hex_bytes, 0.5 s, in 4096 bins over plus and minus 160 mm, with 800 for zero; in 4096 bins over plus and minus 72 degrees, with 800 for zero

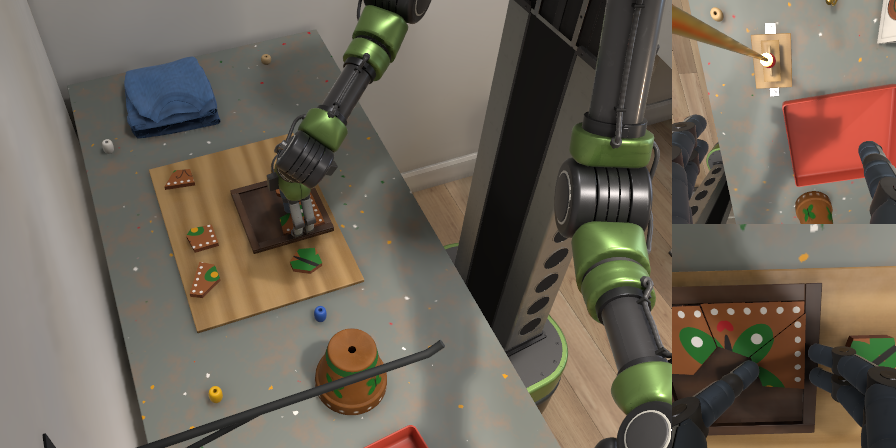R -78 1120 932, 0 100 -1, 41 -1 -91, 43, tips 0 -31 146, 12 29 146, -12 29 146. L 243 906 268, -2 100 0, -98 -2 -22, 126, tips 0 75 145, 12 -74 147, -12 -74 147. Base. Camera 1164, 0 77 63, 100 0 0

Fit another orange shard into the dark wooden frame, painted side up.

80381578C7FB7FE808A478007CA8048008297FE8008297FF800800800800800800000800800800800800800800800800800800800
